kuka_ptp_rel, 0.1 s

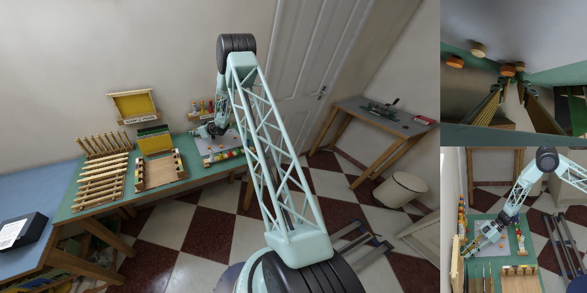R joints 9 57 103 132 46 16, 1047 23 19, 76 42 -50, -48 88 0, 23. Torso joints 161. Camera 59 179 710, 70 -28 -66, -37 -93 0

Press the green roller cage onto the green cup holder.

PTP_REL {A1 0.05, A2 -0.16, A3 0.23, A4 0.00, A5 0.08, A6 -0.07}
GRIP(13.0)
